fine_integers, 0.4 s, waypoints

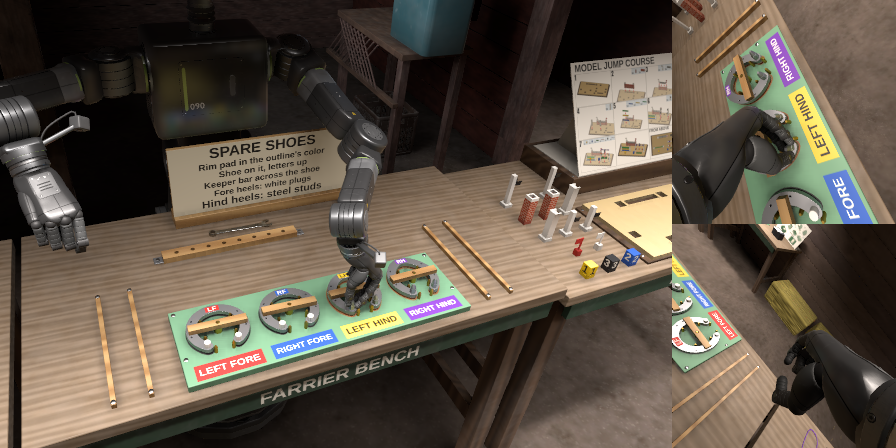R 524 -357 301, 0 1 -100, 94 35 0, 10, tips 17 29 106, 17 65 108, 7 43 74, -10 40 66, -22 39 59. L 580 168 54, 6 -37 -93, 15 -92 37, 5, tips 15 -36 125, 24 -56 126, 6 -55 125, -10 -40 61, -21 -40 55. Base. Camera 1366 -294 920, -72 37 -59, 41 91 7
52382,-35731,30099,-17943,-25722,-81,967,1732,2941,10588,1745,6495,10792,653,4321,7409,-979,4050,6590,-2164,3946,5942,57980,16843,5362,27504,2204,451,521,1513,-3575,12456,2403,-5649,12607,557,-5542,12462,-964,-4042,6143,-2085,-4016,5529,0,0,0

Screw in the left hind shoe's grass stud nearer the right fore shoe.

52431,-35715,30081,-17944,-25726,-65,962,1728,2947,10609,1733,6475,10798,651,4329,7428,-980,4053,6571,-2148,3945,5946,58251,16910,5298,25588,-10882,-2130,0,1603,-4776,12055,2244,-4999,12283,556,-5269,12341,-958,-4133,5676,-2115,-4105,5208,1,-12,-1
